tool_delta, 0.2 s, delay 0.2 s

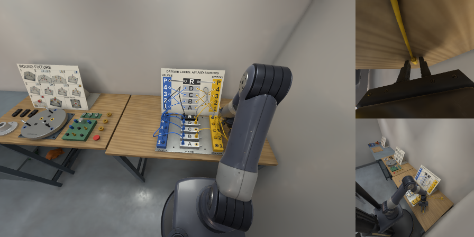R 383 644 334, 53 72 -46, 65 0 76, 26. Base. Camera 662, 0 78 63, 100 0 0

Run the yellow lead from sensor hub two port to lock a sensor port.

R500500500500500500474 B500500500
